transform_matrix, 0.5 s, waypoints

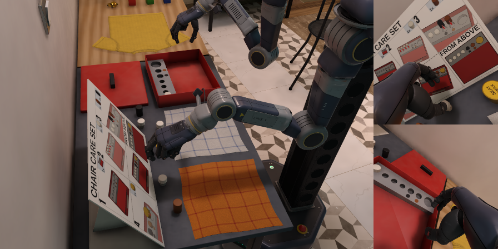R 369 -381 927, 10 0 -99, 99 0 10, 45, tips 15 17 124, 24 76 125, 6 77 125, -10 40 66, -21 39 59. L 545 188 883, 22 1 -97, -97 -3 -22, 45, tips 16 -17 125, 24 -77 126, 6 -77 125, -10 -40 66, -21 -39 59. Base. Camera 631 851 1633, -16 -71 -69, -98 20 3
right matrix: -0.003 0.995 0.104 0.369 1.000 0.003 0.003 -0.381 0.003 0.104 -0.995 0.927; gripper: 0.045; thumb: 0.015 0.017 0.124; index: 0.024 0.076 0.125; middle: 0.006 0.077 0.125; ring: -0.010 0.040 0.066; little: -0.021 0.039 0.059
left matrix: 0.036 -0.974 0.224 0.545 -0.999 -0.034 0.011 0.188 -0.003 -0.224 -0.975 0.883; gripper: 0.045; thumb: 0.016 -0.017 0.125; index: 0.024 -0.077 0.126; middle: 0.006 -0.077 0.125; ring: -0.010 -0.040 0.066; little: -0.021 -0.039 0.059
base: 0.000 0.000 0.000

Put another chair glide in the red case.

right matrix: -0.004 0.994 0.105 0.369 1.000 0.003 0.003 -0.380 0.003 0.105 -0.994 0.927; ring: -0.010 0.040 0.067
left matrix: 0.037 -0.974 0.225 0.551 -0.999 -0.035 0.013 0.217 -0.005 -0.226 -0.974 0.842
